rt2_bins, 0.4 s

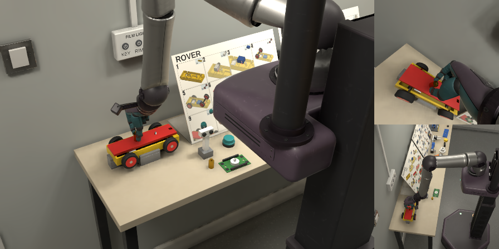R 539 179 90, 0 0 -100, 100 0 0, 9, tips 17 29 125, 16 62 126, 6 45 70, -10 42 62, -21 40 57. Base. Camera -474 589 884, 71 -41 -57, -51 -86 -1

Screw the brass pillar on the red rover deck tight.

0 128 128 128 128 128 128 240 115 133 128 138 123 128 128 128 128 128 128 128 128 128 128 128 128 128
